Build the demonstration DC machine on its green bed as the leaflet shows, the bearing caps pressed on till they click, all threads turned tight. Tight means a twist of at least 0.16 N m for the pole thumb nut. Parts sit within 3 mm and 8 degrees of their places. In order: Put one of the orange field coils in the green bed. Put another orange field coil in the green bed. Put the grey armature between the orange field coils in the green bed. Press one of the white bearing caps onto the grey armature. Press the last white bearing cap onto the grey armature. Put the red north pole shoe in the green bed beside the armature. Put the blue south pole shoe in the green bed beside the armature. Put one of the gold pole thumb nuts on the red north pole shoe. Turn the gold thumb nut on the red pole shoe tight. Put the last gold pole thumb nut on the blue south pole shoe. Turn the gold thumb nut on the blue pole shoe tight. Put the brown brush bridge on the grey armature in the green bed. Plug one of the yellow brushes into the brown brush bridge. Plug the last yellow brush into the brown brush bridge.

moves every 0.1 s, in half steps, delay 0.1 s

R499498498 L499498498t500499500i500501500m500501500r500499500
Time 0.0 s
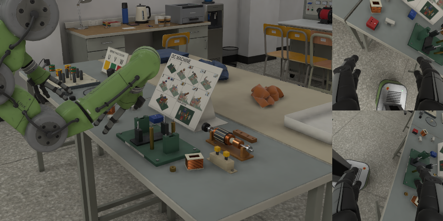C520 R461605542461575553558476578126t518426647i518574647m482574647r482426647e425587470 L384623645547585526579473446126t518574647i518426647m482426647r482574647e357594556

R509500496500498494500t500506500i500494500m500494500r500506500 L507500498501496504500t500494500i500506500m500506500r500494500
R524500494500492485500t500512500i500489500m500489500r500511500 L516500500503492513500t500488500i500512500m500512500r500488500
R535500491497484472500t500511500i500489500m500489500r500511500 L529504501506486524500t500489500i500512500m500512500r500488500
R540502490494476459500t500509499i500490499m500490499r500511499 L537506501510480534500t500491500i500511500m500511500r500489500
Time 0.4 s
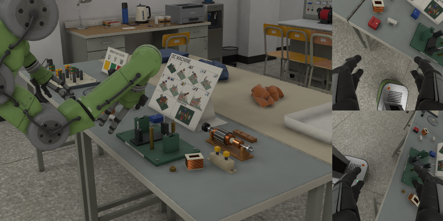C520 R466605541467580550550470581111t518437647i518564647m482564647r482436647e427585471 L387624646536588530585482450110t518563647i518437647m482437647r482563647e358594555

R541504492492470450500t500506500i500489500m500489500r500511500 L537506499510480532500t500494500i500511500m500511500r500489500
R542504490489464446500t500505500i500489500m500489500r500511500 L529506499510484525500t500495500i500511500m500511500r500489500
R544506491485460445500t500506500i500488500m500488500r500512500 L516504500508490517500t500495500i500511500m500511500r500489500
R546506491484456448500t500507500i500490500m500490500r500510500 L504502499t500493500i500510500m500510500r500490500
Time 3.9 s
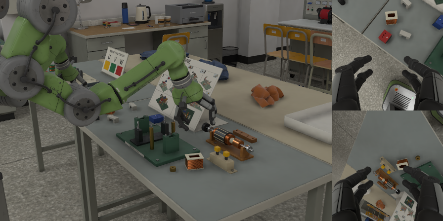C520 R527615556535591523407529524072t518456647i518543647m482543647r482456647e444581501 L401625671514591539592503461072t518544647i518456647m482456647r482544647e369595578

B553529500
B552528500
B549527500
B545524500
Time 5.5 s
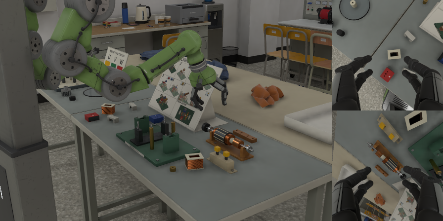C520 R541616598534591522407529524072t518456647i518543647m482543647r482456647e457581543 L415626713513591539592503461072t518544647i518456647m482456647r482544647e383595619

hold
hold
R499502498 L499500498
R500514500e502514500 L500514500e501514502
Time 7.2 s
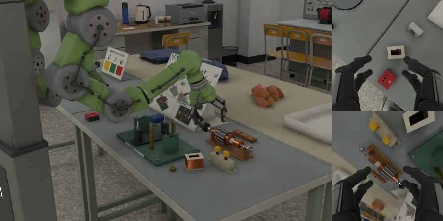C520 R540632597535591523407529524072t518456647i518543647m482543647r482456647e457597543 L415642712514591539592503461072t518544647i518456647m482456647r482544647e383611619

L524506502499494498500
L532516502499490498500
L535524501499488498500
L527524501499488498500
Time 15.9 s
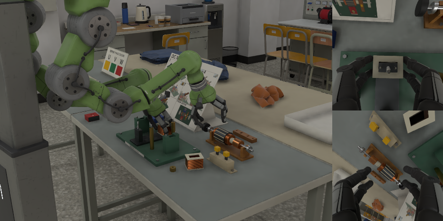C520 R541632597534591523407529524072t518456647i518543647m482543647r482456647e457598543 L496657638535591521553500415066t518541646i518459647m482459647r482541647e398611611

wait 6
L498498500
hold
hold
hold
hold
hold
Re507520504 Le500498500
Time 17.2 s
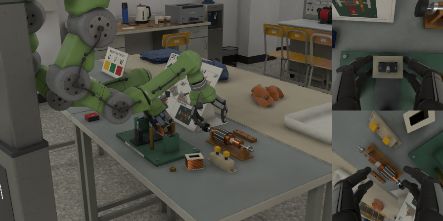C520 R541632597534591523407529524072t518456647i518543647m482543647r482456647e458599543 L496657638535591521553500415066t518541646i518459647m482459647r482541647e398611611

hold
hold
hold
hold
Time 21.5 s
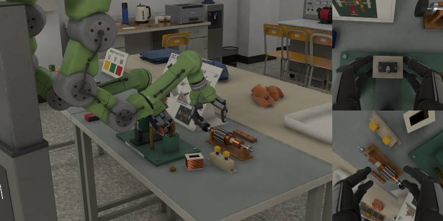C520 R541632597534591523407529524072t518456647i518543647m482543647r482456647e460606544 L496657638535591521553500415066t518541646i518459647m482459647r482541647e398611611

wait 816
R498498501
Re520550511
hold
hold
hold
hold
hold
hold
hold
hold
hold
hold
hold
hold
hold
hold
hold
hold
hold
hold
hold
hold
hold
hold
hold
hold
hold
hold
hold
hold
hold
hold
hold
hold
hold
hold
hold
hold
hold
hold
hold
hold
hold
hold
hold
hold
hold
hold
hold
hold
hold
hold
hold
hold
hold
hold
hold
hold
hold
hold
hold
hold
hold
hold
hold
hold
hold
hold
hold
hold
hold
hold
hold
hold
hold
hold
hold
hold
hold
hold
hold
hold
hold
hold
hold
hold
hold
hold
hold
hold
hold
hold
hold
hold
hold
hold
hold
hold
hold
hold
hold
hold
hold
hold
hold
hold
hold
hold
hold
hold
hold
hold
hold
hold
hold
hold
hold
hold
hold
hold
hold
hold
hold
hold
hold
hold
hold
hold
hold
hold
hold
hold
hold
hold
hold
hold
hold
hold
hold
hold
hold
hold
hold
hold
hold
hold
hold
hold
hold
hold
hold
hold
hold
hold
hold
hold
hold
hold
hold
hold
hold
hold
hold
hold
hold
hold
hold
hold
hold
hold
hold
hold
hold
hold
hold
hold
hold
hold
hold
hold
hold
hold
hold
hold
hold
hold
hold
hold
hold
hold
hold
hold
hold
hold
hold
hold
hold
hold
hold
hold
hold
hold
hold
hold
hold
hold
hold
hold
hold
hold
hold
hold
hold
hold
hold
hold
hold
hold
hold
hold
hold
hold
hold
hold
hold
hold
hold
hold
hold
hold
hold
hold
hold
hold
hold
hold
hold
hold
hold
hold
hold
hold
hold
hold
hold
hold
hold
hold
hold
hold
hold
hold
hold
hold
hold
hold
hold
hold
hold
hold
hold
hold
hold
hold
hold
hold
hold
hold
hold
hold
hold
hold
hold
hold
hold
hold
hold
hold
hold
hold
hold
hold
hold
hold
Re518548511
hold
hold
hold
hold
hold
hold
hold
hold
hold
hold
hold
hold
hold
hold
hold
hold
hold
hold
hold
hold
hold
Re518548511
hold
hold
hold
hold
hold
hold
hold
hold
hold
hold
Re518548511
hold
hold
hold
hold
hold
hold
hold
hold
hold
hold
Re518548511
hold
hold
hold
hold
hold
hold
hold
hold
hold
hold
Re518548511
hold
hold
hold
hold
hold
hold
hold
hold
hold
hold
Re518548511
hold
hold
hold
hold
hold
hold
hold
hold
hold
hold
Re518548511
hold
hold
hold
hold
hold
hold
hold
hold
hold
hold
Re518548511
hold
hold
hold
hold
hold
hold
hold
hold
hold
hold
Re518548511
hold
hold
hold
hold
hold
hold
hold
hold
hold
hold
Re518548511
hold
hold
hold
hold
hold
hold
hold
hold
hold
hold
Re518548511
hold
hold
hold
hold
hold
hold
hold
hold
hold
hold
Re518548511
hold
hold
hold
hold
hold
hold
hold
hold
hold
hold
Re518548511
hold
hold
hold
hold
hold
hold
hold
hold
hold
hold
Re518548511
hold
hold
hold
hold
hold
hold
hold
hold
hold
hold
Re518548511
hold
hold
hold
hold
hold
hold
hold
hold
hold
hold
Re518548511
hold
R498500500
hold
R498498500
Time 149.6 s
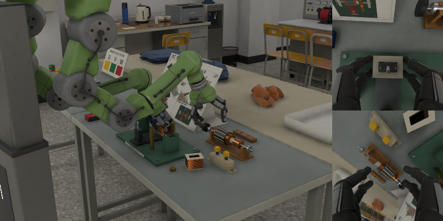C520 R541632597534591523407529524072t518456647i518543647m482543647r482456647e460606544 L496657638535591521553500415066t518541646i518459647m482459647r482541647e398611611

Re520550511
hold
hold
hold
hold
hold
Re514540508
hold
hold
hold
hold
hold
hold
hold
hold
hold
hold
Re514540508
hold
hold
hold
hold
hold
hold
hold
hold
hold
hold
Re514540508
hold
hold
hold
hold
hold
hold
hold
hold
hold
hold
Re514540508
hold
hold
hold
hold
hold
hold
hold
hold
hold
hold
Re514540508
hold
hold
hold
hold
hold
hold
hold
hold
hold
hold
Re514540508
hold
hold
hold
hold
hold
hold
hold
hold
hold
hold
Re514540508
hold
hold
hold
hold
hold
hold
hold
hold
hold
hold
Re514540508
hold
hold
hold
hold
hold
hold
hold
hold
hold
hold
Re514540508
hold
hold
hold
hold
hold
hold
hold
hold
hold
hold
Re514540508
hold
hold
hold
hold
hold
hold
hold
hold
hold
hold
Re514540508
hold
hold
hold
hold
hold
hold
hold
hold
hold
hold
Re514540508
hold
hold
hold
hold
hold
hold
hold
hold
hold
hold
Re514540508
hold
hold
hold
hold
hold
hold
hold
hold
hold
hold
Re514540508
hold
hold
hold
hold
hold
hold
hold
hold
hold
hold
Re514540508
hold
hold
hold
hold
hold
hold
hold
hold
hold
hold
Re514540508
hold
hold
hold
hold
hold
hold
hold
hold
hold
hold
Re514540508
hold
hold
hold
hold
hold
hold
hold
hold
hold
hold
Re514540508
hold
hold
hold
hold
hold
hold
hold
hold
hold
hold
Re514540508
hold
hold
hold
hold
hold
hold
hold
hold
hold
hold
Re514540508
hold
hold
hold
hold
hold
hold
hold
hold
hold
hold
Re514540508
hold
hold
hold
hold
hold
hold
hold
hold
hold
hold
Re514540508
hold
hold
hold
hold
hold
hold
hold
hold
hold
hold
Re514540508
hold
hold
hold
hold
hold
hold
hold
hold
hold
hold
Re514540508
hold
hold
hold
hold
hold
hold
hold
hold
hold
hold
Re514540508
hold
hold
hold
hold
hold
hold
hold
hold
hold
hold
Re514540508
hold
hold
hold
hold
hold
hold
hold
hold
hold
hold
Re514540508
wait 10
Re514540508
hold
hold
hold
hold
hold
R498498500502500500500
hold
hold
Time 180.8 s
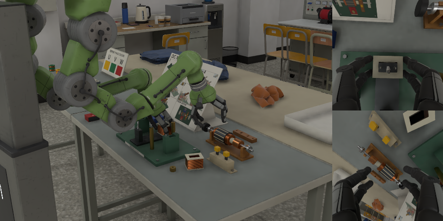C520 R541632597534591523407529524072t518456647i518543647m482543647r482456647e460606544 L496657638535591521553500415066t518541646i518459647m482459647r482541647e398611611

hold
Re505514503 Le500498500
hold
Re511530507
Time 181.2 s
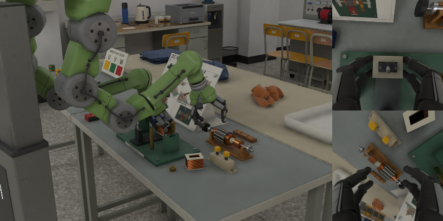C520 R541632597534591523407529524072t518456647i518543647m482543647r482456647e461608545 L496657638535591521553500415066t518541646i518459647m482459647r482541647e398611611

hold
Re514536510
hold
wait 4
R489500487498496501500 L498478500
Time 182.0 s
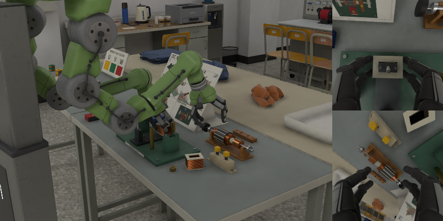C520 R541632597534591523407529524072t518456647i518543647m482543647r482456647e461609545 L496657638535591521553500415066t518541646i518459647m482459647r482541647e398611611

R479504470497492505500 L498452501502502500500t500497500i500503500m500503500r500497500
R467512452495484513500 L494426507504506501500t500492500i500508500m500508500r500492500
R460520440491474518500 L488410513507514504500t500488500i500512500m500512500r500488500
R455530433490468522500 L479406534516532510500t500489500i500511500m500511500r500488500
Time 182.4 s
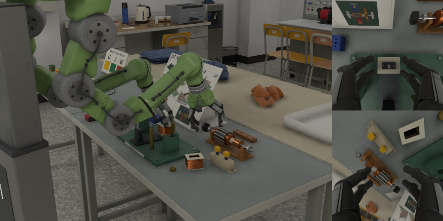C520 R534635588523595523403521511072t518456647i518543647m482543647r482456647e457608541 L495642640535591522548503412053t518534647i518465647m482465647r482535647e400607612

R454536428492468525500 L470412554523548514500t500493499i500510498m500510498r500490498
R457540433494470523500 L461424571523554516500t500499500i500501500m500501500r500499500
R463538445495472521500 L454438581523556516500t500497499i500505499m500505499r500495499
R473534462496480515500 L450452588523556514500t500489497i500515496m500515496r500485496
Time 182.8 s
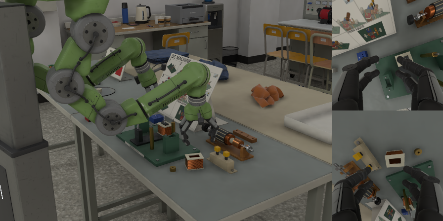C520 R525644573502598521401504488072t518456647i518543647m482543647r482456647e454605538 L487626654534591524509522403039t518528646i518472646m482473646r482527646e400603615

R483526479498488508500 L449462592523556514500t500498500i500503500m500503500r500497500
R492514492e498500500 L446474596523556516500t500502501i500496501m500496501r500504501e502502533
R497504497e500498500 L446484598523556516500t500506502e503506536
L444496597525556517500
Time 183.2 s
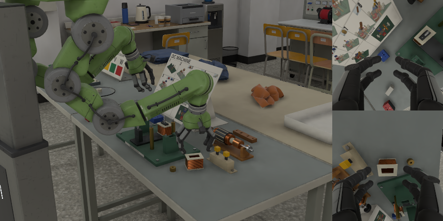C520 R523648571497598520402501482072t518456647i518543647m482543647r482456647e453605537 L477620672534591524471534411033t518525646i518476646m482476646r482524646e400603620

R498498500500500500500 L444500597526556519500i500498501m500498501r500502501
L446510596527556522500
L447518594531554524500
L450530588530550526500
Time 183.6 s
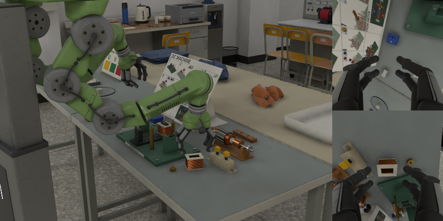C520 R523648571497598520402501482072t518456647i518543647m482543647r482456647e453605537 L463622696531591528428541444038t518527646i518473647m482473647r482527647e399605630

L455538579528546526500
L467544556520532518500
L482542530512516509500
L491526510
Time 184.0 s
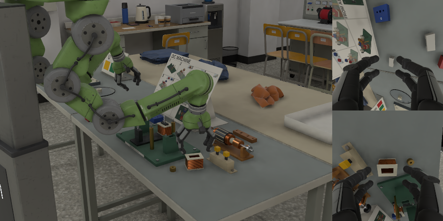C520 R523648571497598520402501482072t518456647i518543647m482543647r482456647e453605537 L456631709526591534412537469038t518527646i518473647m482473647r482527647e398608633

L496508501
hold
hold
hold
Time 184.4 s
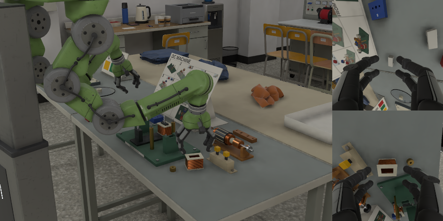C520 R523648571497598520402501482072t518456647i518543647m482543647r482456647e453605537 L455632710526590534412537470038t518527646i518473647m482473647r482527647e397609632

hold
L500500498
hold
L500498498
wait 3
R500516502e500496500 Le495488495
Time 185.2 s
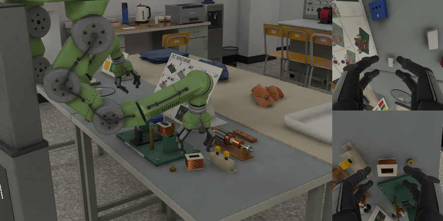C520 R523648571497598520402501482072t518456647i518543647m482543647r482456647e453605537 L456632710526590534412537470038t518527646i518473647m482473647r482527647e398609632

R499536506
R498548508500500500500
R496552509t500502500i500497500m500497500r500503500
R498544508500500500500t500508500i500492500m500492500r500508500
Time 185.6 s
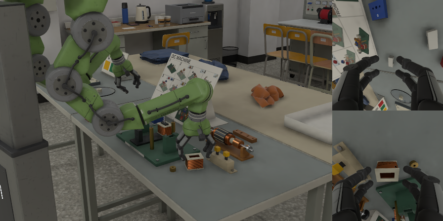C520 R523657573496598520402500482071t518456647i518543647m482543647r482456647e452607537 L456632710526590534412537470038t518527646i518473647m482473647r482527647e397607632

R497536505t500512500i500488500m500488500r500512500
R497518503t500512500i500489500m500489500r500511500
R498504500t500506499i500491499m500491499r500509499
Rt500514496i500477494m500477494r500522494
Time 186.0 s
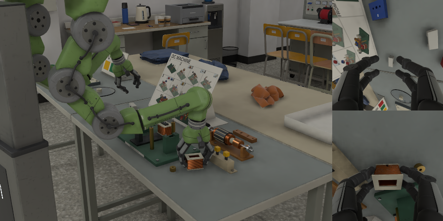C520 R523662573496598520402500482055t518465647i518536647m482536647r482464647e452609537 L456632710526590534412537470038t518527646i518473647m482473647r482527647e397607632

Rt500524492i500464487m500464487r500536487
Rt500526492i500462486m500462486r500538486
hold
Rr500537487
hold
R498494500
R500478502
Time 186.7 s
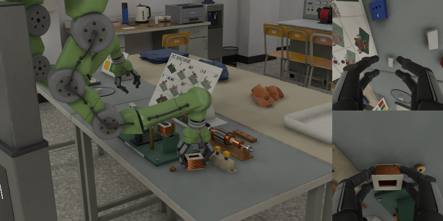C520 R522662573496598520402500482052t518466646i518534646m482534646r482466646e452609537 L456632710526590534412537470038t518527646i518473647m482473647r482527647e397607632

R500456508500504500500
R495432526495516497500
R488416546487528493500
R477414564484538490500
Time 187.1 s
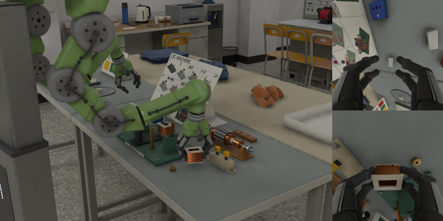C520 R522652577500599517400501490052t518466646i518534646m482534646r482466646e452606538 L456632710526590535412537470038t518527646i518473647m482473647r482527647e397607632

R467418572486546490500
R456426575489548493500
R444436574495548497500
R432448573500546500500e499472518 Le502502500
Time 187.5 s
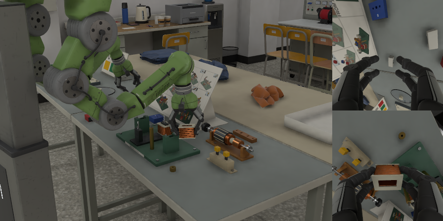C520 R514636593510599505403509524052t518466646i518534646m482534646r482466646e454601543 L456632710526590534412537470038t518527646i518473647m482473647r482527647e397607632

R422460569506546501500e493466513 Le501504502
R414472562508546502500e488472505 Le501504502
R408482559510546502500e486486505
R405492556514546503500e487504503
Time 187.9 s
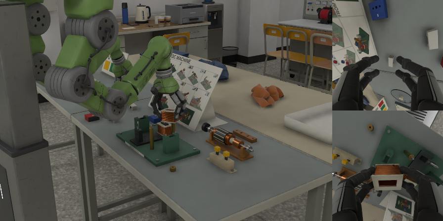C520 R497628608512599505418507556052t518466646i518534646m482534646r482466646e451596544 L456632710526590535412537470038t518527646i518473647m482473647r482527647e397608632

R404502554516546502500e486512497
R405514548513542497500e487522501 Le499496498
R413524540511536497500e488530505 Le499490498
R440540526509524498500
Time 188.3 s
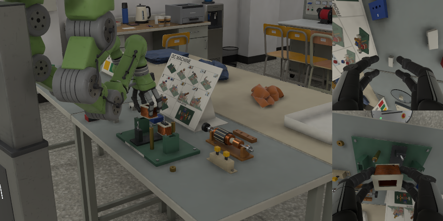C520 R476630619516598510441502581052t518466646i518534646m482534646r482466646e449600544 L456632710526590535412537470038t518527646i518473647m482473647r482527647e397607632

R468552512
R486552505502502500500
R496542499
R500522498
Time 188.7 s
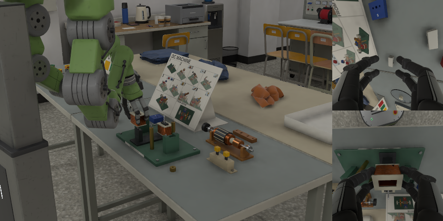C520 R469641622518598511448500585052t518466646i518534646m482534646r482466646e448607543 L456632710526590534412537470038t518527646i518473647m482473647r482527647e397607632

hold
R499498496
hold
hold
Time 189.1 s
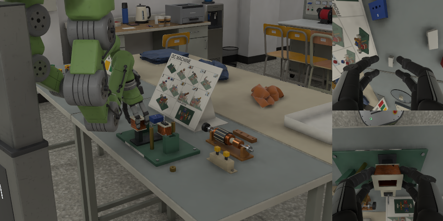C520 R470643622517598511447500585052t518466646i518534646m482534646r482466646e448608543 L456632710526590534412537470038t518527646i518473647m482473647r482527647e397607632

R499498498
R498502500
R498504500
R499506498
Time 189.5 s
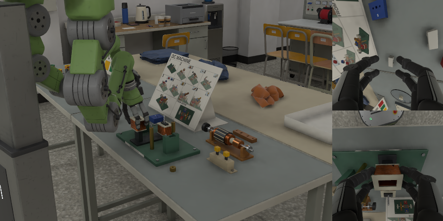C520 R469644622517598511447500585052t518466646i518534646m482534646r482466646e448608543 L456632710526590534412537470038t518527646i518473647m482473647r482527647e397607632

R499508498
R499514498
R500522498
R500528498
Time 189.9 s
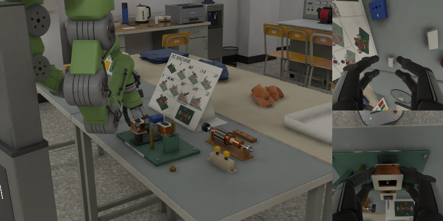C520 R469648622517598511447500585052t518466646i518534646m482534646r482466646e448610542 L456632710526590534412537470038t518527646i518473647m482473647r482527647e397607632

R500532498
R499532498
R499524498
R499516498
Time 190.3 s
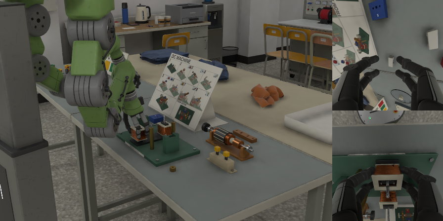C520 R470655622517598511447500585052t518466646i518534646m482534646r482466646e448612541 L456632710526590534412537470038t518527646i518473647m482473647r482527647e397607632

R499510496
R499506498
R499502498
hold
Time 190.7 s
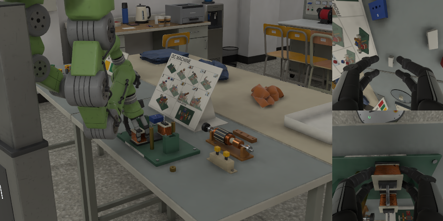C520 R470657622517598511447500585052t518466646i518534646m482534646r482466646e447613541 L456632710526590534412537470038t518527646i518473647m482473647r482527647e397607632

hold
Rt500513498i500480496m500480496r500520496
Rt500499500i500499500m500499500r500501500
Ri500501500m500501500r500499500
Rt500499500i500501500m500501500r500499500
Rt500499500i500501500m500501500r500499500
Rt500498500i500502500m500502500r500498500
